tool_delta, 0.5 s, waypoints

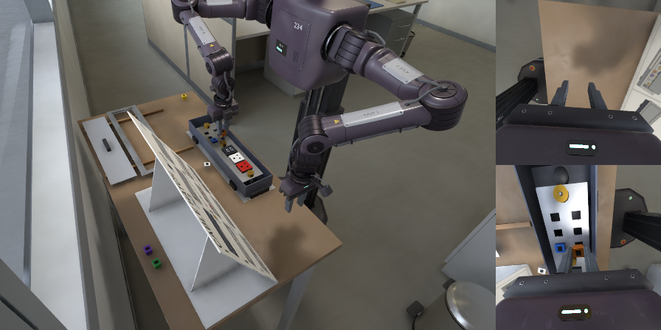R -54 747 986, 0 100 0, 83 0 55, 21. L 188 736 610, 0 100 0, -84 0 -55, 38. Base. Camera 830, 4 69 73, 100 -6 0

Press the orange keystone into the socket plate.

R500501516500501500479 L500500500500500500500 B500500500
